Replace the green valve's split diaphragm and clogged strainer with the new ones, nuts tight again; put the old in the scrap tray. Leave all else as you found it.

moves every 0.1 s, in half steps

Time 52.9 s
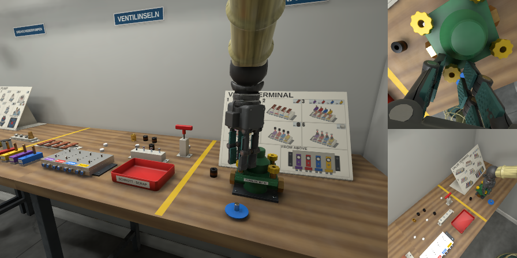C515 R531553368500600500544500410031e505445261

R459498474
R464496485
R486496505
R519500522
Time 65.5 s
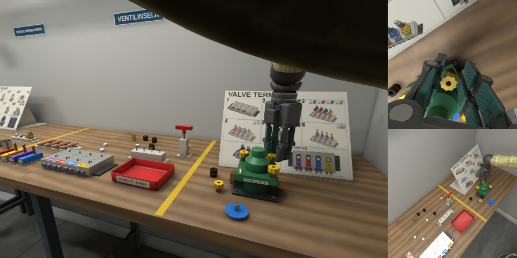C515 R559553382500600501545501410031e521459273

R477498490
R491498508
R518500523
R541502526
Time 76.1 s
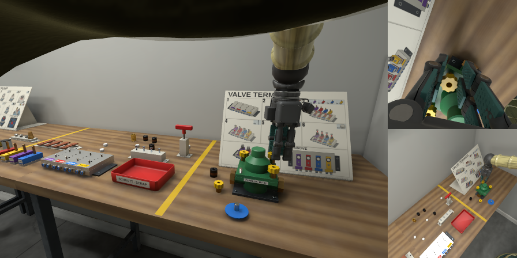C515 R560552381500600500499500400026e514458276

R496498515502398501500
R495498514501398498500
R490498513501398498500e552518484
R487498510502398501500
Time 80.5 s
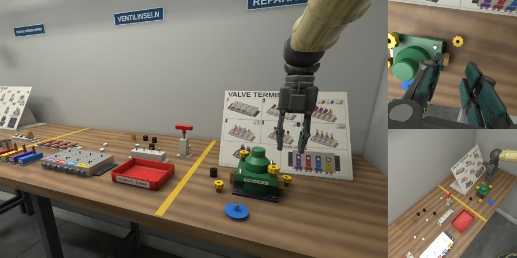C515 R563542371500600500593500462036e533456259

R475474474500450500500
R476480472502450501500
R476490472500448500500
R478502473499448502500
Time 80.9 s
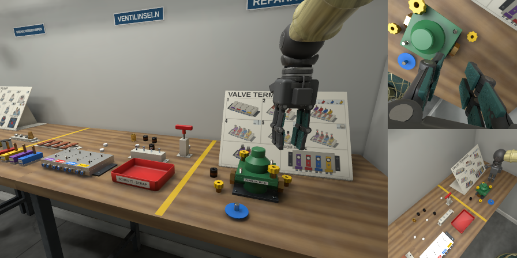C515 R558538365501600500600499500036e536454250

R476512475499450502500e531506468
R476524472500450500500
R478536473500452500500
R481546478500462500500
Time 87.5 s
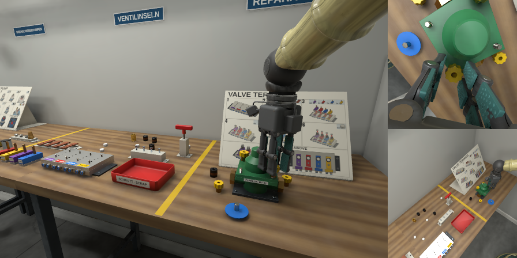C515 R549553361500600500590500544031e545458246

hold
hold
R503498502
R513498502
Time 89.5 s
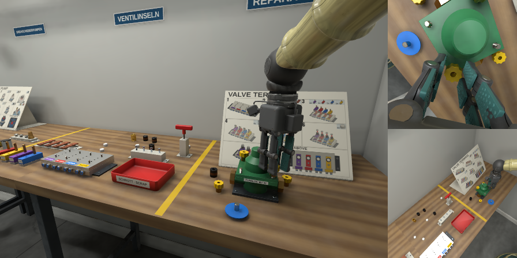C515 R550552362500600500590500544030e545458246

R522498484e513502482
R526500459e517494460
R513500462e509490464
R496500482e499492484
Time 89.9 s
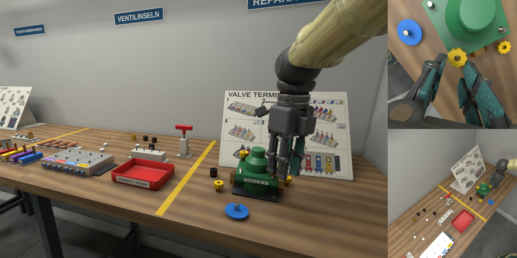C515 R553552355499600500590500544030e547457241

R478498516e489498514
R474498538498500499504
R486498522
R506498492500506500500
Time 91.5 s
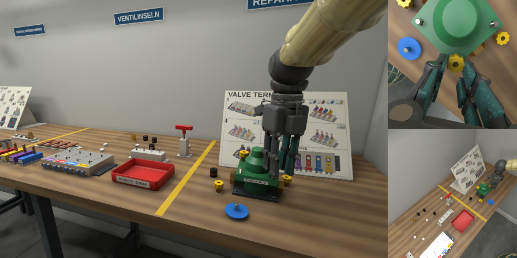C515 R551552358500600500596500528026e541454245

R512500507500398500500e571548486
R513498510500398500500e562548491
R512500511502400501500
R506498512502406501500
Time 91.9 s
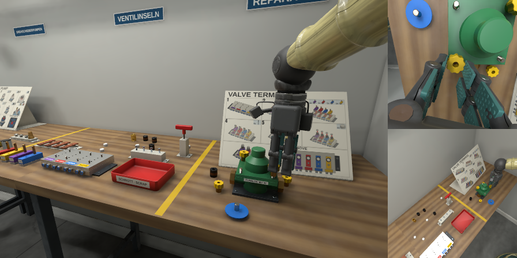C515 R554552360500600500550500587026e554464243

R504496508501440498500
R500494503
R500494500
R500498500500500500500
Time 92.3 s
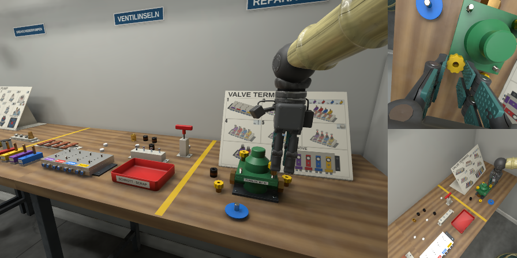C515 R554551360501600500534500594026e557467242

hold
hold
R498484499500504500500
R499470494500510500500
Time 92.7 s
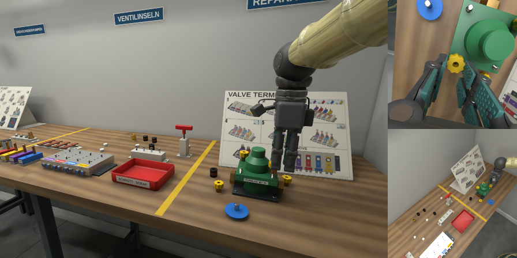C515 R554549360500600500535500593026e557467242

R496474485500524500500
R494488475500536500500e490480477
R494498471500544500500e489478474
R496506469500548500500e487476478
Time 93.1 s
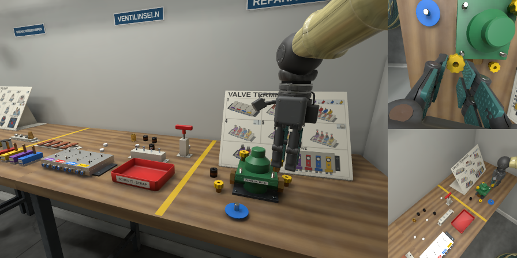C515 R553547355500600501560500580026e554462238

R493522470498546499500e486480482
R493542472498544499500e487486490
R495564474500544500500
R496578472499542502500
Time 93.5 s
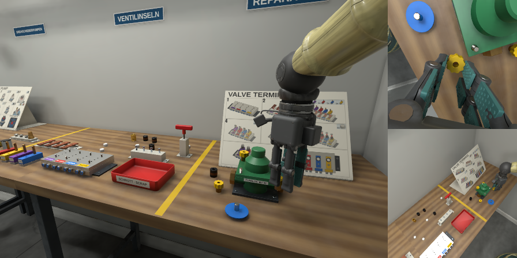C515 R552558348500600500584499555026e551458235

R496572479499530502500
R497558488500518500500
R498542493500508500500
R498528499
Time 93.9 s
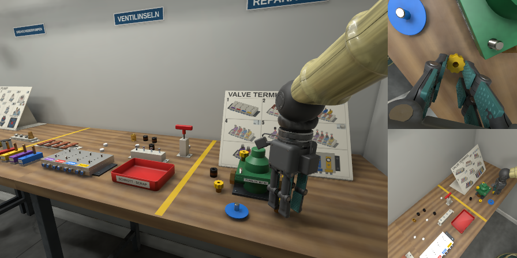C515 R552570346500600500590500544026e551459238

R500514500
hold
hold
R500502500500500500510
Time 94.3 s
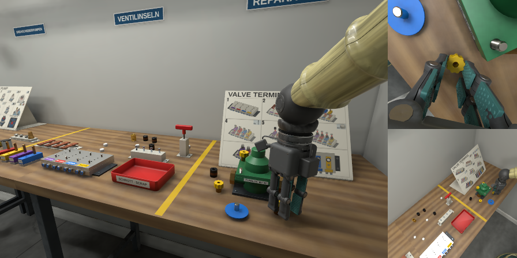C515 R552571346500600500590500544026e551459238

hold
hold
hold
R497486500
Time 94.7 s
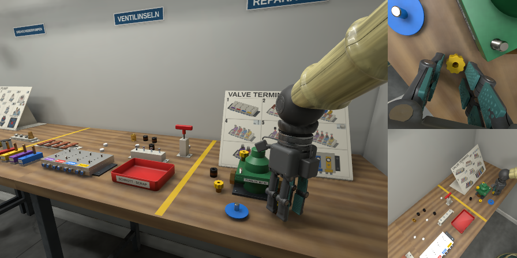C515 R552571346500600500590500544037e551459238

R497468500
R496444509e493488490
R493420522e486486495
R488406539e477484508
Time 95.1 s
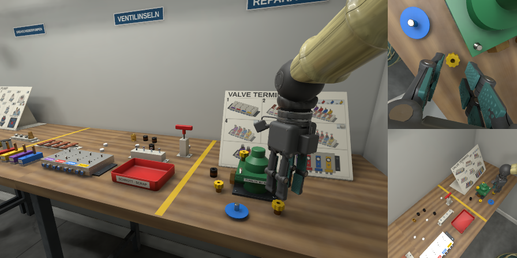C515 R551557349500600501590500544037e549457236

R480400553e468484523
R476408569e463490542
R471432578e463500562
R469460592e463512580
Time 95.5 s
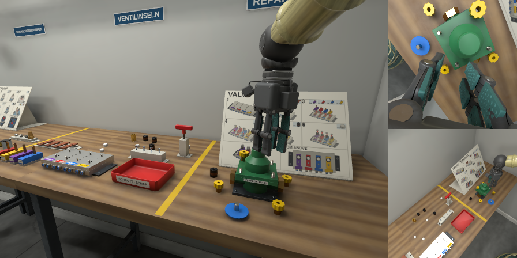C515 R545539365500600500590500544037e542455245

R464490605e462526597
R460514610e462538604
R463532602e467544598
R474544575501500498500e478540576
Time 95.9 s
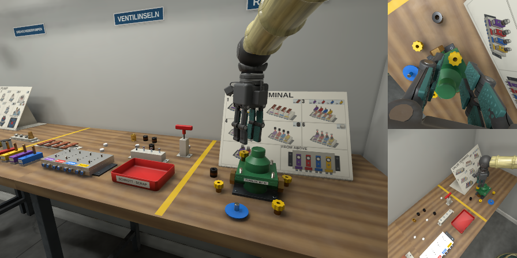C515 R537542387500600500590500544037e534462266

R485556544
R492556521
R498542506
R500524500
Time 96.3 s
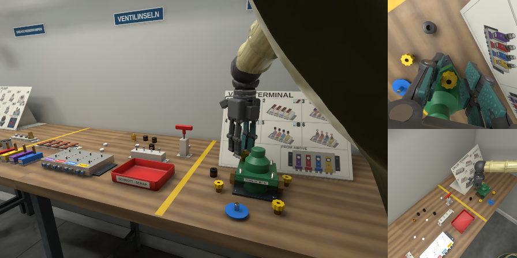C515 R536553391500600500590500544037e533467273

R501510498
R500502500
hold
hold
R498500499500500500482
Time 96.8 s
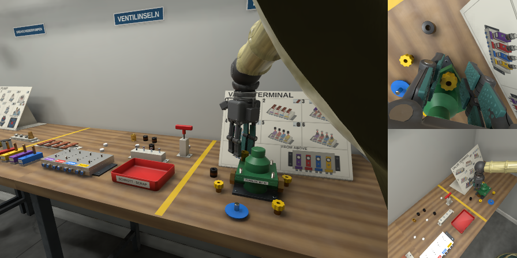C515 R536553391500600500590500544037e533467274

R501500498
hold
hold
R498498499500482500500
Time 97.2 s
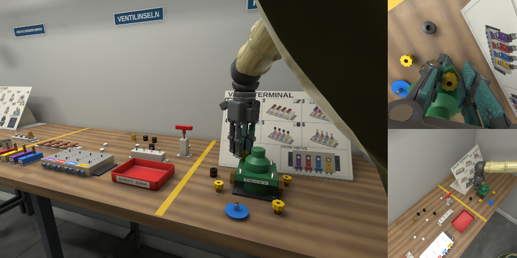C515 R535553391500600500589500546026e533467273

R492498497500446500500
R490498493500420500490
R492498491500412500500e540522487
R494498495500452500510
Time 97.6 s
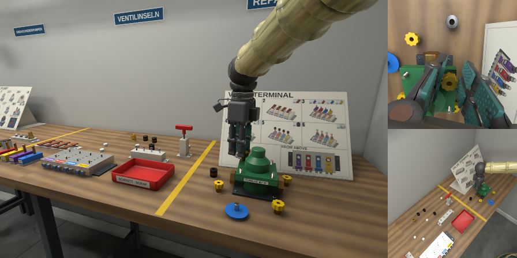C515 R534553389500600500552500585026e539471272

R499498504502522501508
R504498511500572500503
R508500509500588500500
R514502498500568500500e480486503
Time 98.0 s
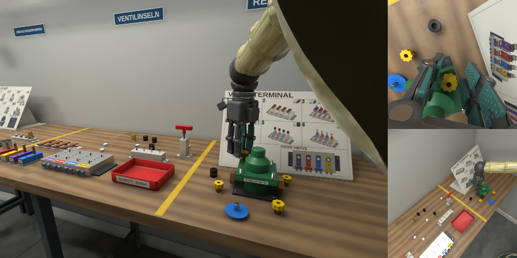C515 R535554391500600500586500551036e534468273

R520500483500532500500
R515498476
R499498482
R485498504
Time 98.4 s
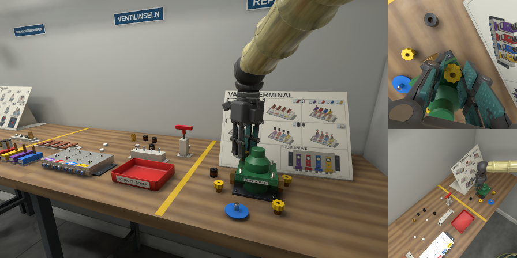C515 R537553387500600500590500544030e535466270

R473500532
R478498543
R494498531
R513498500
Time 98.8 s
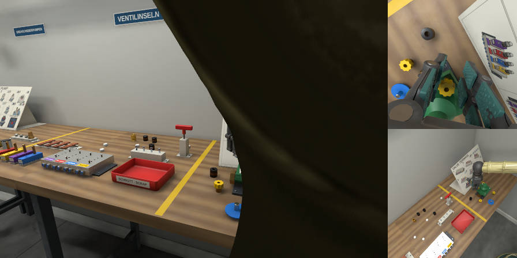C515 R534553394500600500590500544030e531469276

R525500466
R521502456
R504500471
R486500499
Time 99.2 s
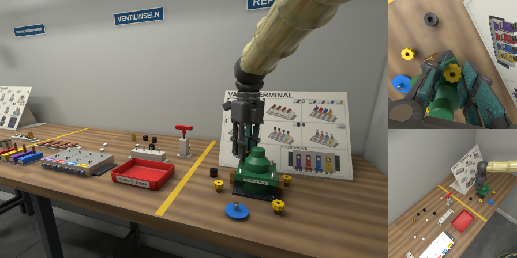C515 R537553387500600500590500544030e534466270

R473498532
R479498542
R493500532e495520526
R512500501e513510500
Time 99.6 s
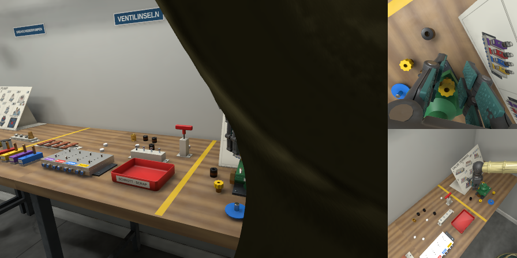C515 R534553394500600500590500544030e531469276

R525500466
R521500456
R504498471
R487500500
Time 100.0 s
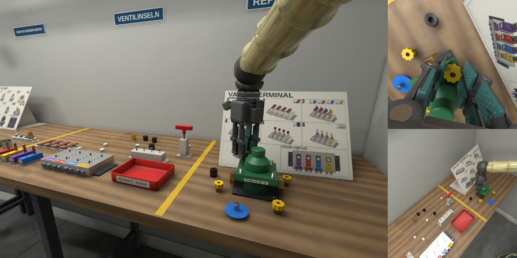C515 R537553387500600500590500544030e535466270

R473500532
R479500542
R494500531
R513498500
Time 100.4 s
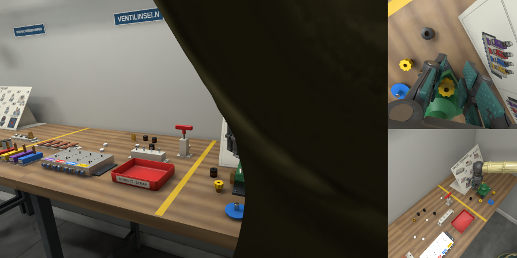C515 R534553394500600500590500544030e531469276

R525498466
R522498457
R504498471
R486498499
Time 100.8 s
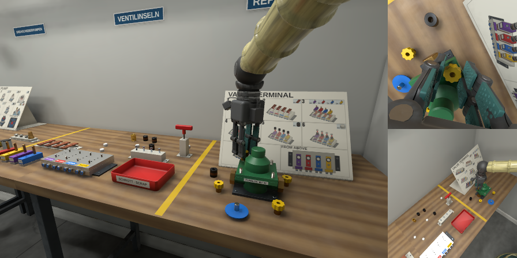C515 R537553387500600500590500544030e534466270

R473498532
R479498542e487522538
R494500531
R514500501
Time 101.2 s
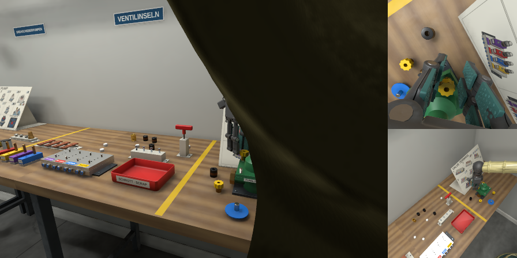C515 R534553394500600500590500544030e532469276

R525500466
R521500456
R504500471
R486500499
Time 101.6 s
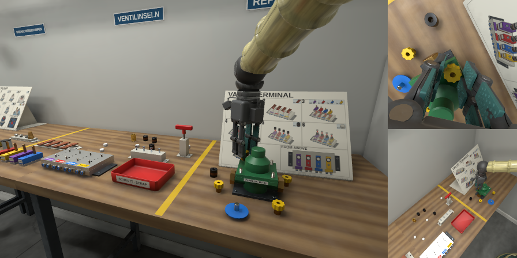C515 R537553387500600500590500544030e535466270

R473498532
R474498541
R479498524
hold
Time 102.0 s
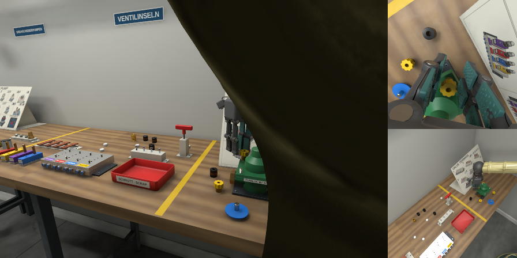C515 R533553393501600500590499544031e531468275

hold
hold
R503498502
R513498502
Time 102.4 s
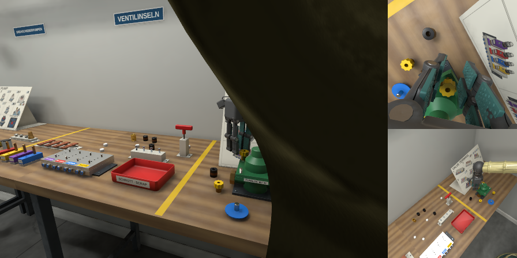C515 R534552394500600500589499545030e531468276

R522500481
R526500459
R516500459
R496500482
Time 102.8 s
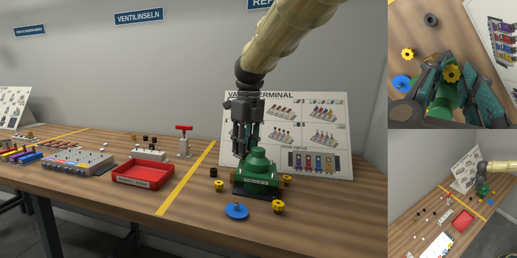C515 R537553387500600501590500544030e534466270

R478500516e492506514
R473498542e484518535
R486498539
R504498518
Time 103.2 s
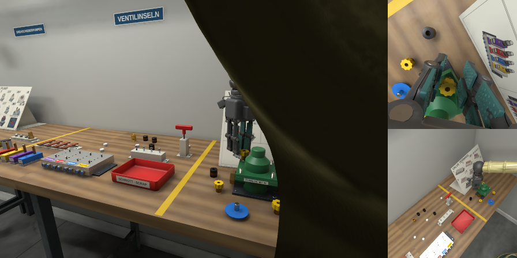C515 R534552394500600500590500544030e532468275

R520498483
R527500458
R514500461
R496500482
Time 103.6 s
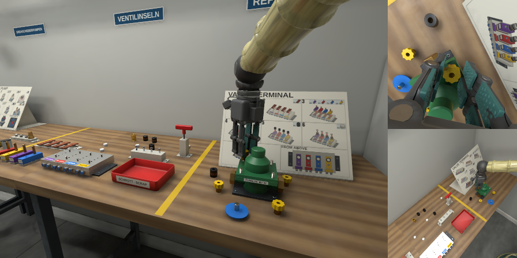C515 R537552387500600501590500544030e534466270

R480500517
R474498541
R483498540
R504498518
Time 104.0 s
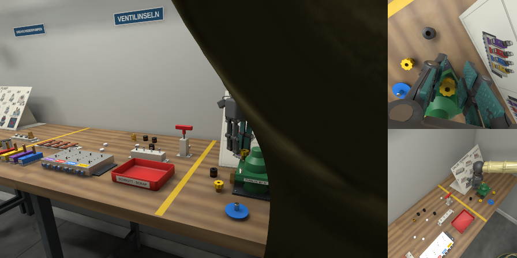C515 R534552394500600500590500544030e531468275

R522500481
R525500456
R514500461e521486466
R495500484
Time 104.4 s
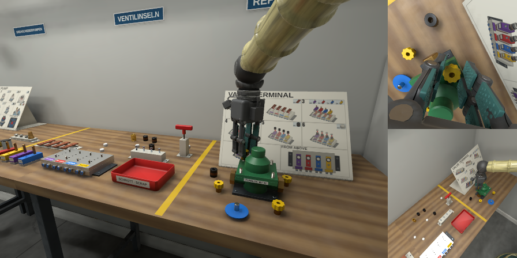C515 R537552387500600500590500544030e535466270

R478500519
R476498539500500500504
R484498528
R504498501500508500500
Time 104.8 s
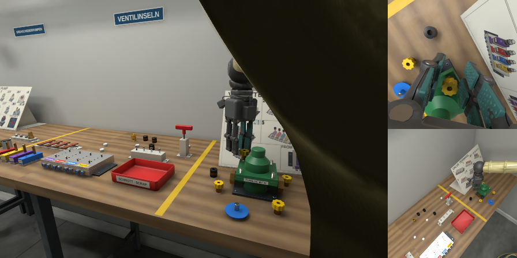C515 R534552392500600500590500544034e532468274

R519498492500542500500
R517500498500580500500
R510500503500598500500e462482511
R510498500498594499486e463484510
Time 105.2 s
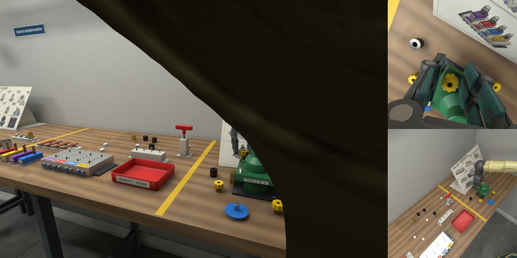C515 R537552392500600500599500486034e527464275

R510498497500558500500
R503500500500520500500
hold
R497502500500492500500
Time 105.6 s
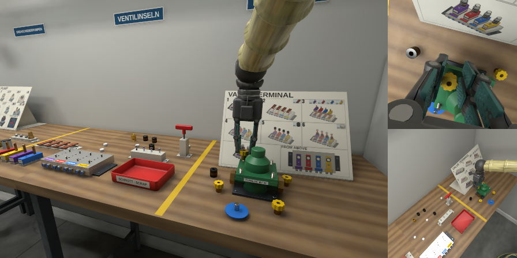C515 R538552391500600500595500470027e524463276

R493500502500458500500
R487500500500420500490
R486500499502402501500
R485500496502396501500
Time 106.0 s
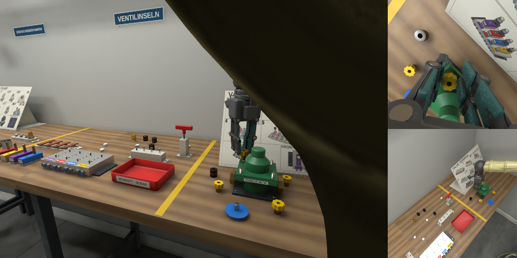C515 R536552391500600500596500528026e529466274

R485500494500396500500e548522486
R486500492500398500500e548524486
R490498490502400501500e544522485
R493498490502408501500e541522486
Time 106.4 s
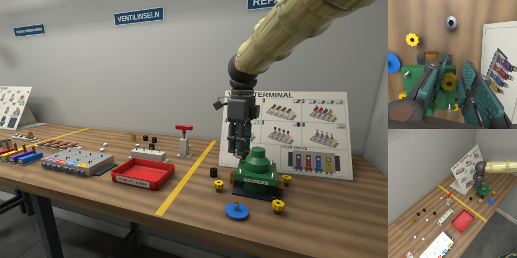C515 R533552389500600500549500587026e539470271

R495496494500442500500
R497494498
hold
R500498500500500500500
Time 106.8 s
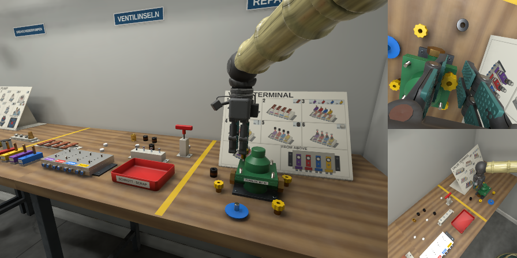C515 R533551389500600500534500594026e542472270

hold
hold
R496478502500502500500
R491460506500506500500
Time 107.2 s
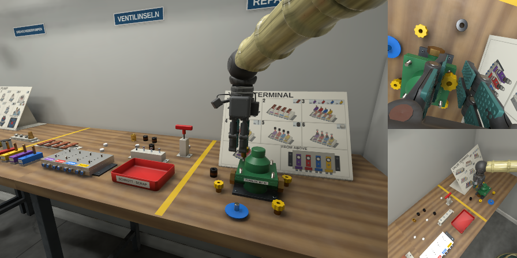C515 R533548389500600500535500594026e541471270

R476462519500522500500
R459480532500536500500
R449504542500546500500
R441520546500552500500
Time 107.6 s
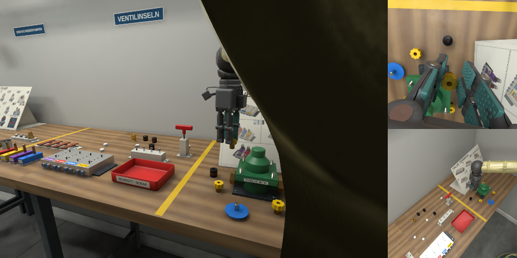C515 R524546396500600500560500580026e533469276

R441530546500554500500e446510549
R441538546500552500500e448516549
R446554542501546498500e452520547
R455572534501540498500
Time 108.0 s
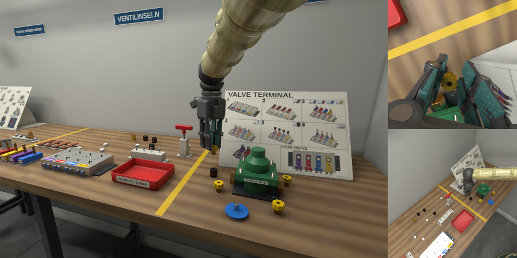C515 R511556406500600500585500552026e521472287

R470578523500526500500
R486570512500514500500
R496552502
R498532499
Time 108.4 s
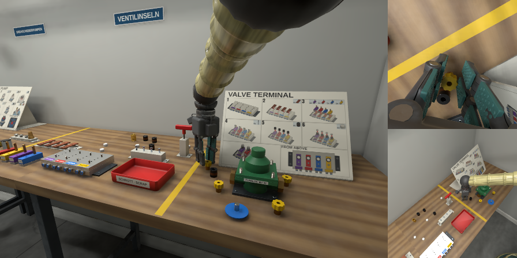C515 R509570408500600500590500544026e518477293

R498514499
hold
hold
R500502500500500500510
R500502500502500501509
